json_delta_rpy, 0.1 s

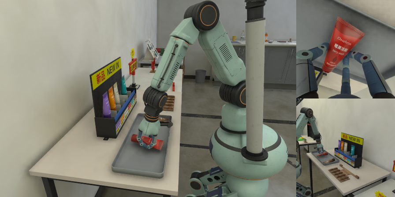R 314 235 34, 19 -7 -98, -4 100 -8, 32, tips 0 -53 147, 7 7 147, -7 6 147. Base. Camera 29 900 567, 35 -85 -39, -93 -38 -1

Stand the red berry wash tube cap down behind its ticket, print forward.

{"arm": {"position": {"x": 9.4, "y": -6.1, "z": 8.1}, "rotation": {"roll": 2.6, "pitch": -1.0, "yaw": -3.8}, "grip": 0.12}}
